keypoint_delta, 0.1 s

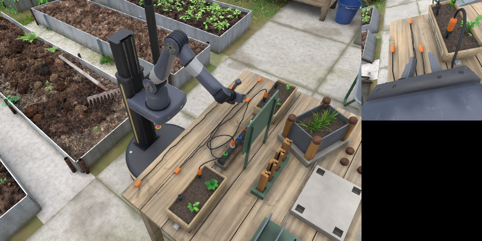R 269 1096 1127, 55 61 57, 78 -13 -62, 36. Base. Camera 1220, -5 75 66, 100 6 0

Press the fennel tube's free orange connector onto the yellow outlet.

R523544518491492511491504509
